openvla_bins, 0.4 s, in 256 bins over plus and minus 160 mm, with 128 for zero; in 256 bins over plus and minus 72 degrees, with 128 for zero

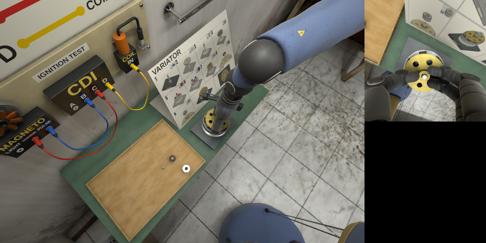R 141 -13 725, -4 35 94, 34 -88 34, 16, tips 0 -24 159, 15 14 160, -15 15 160. Base. Camera 750, 4 -39 -92

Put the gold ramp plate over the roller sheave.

128 130 133 128 128 128 1 128 128 128 128 128 128 128 128 128 128 128 128
